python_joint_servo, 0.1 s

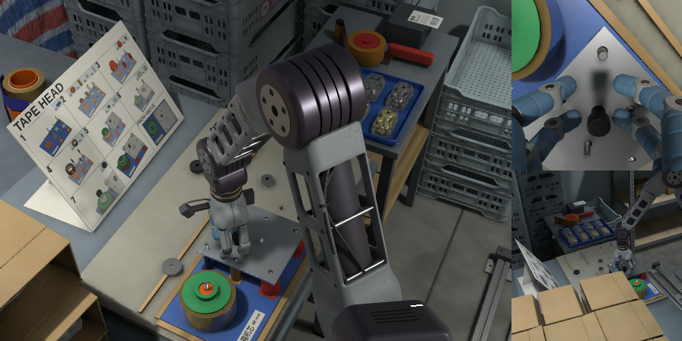R joints 31 20 127 0 33 13, 666 -220 103, 0 -1 -100, 72 -70 0, 33, tips 19 -26 146, 18 23 147, -18 23 146, -18 -23 146. Torso joints 334. Base. Camera 232 489 1169, 32 -61 -72, -89 -46 0
arm.servo_j([0.547, 0.354, 2.217, -0.009, 0.568, 0.231])
arm.gripper.move(0.033)
arm.move_thumb(0.019, -0.026, 0.146)
arm.move_index(0.018, 0.023, 0.147)
arm.move_middle(-0.018, 0.023, 0.146)
arm.move_ring(-0.018, -0.023, 0.146)
torso.move(0.334)
base.move(0.000, 0.000, 0.000)

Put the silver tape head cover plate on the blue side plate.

arm.servo_j([0.547, 0.352, 2.217, -0.008, 0.571, 0.231])
arm.gripper.move(0.000)
arm.move_thumb(0.019, -0.008, 0.140)
arm.move_index(0.018, -0.003, 0.136)
arm.move_middle(-0.018, -0.004, 0.135)
arm.move_ring(-0.018, 0.005, 0.135)
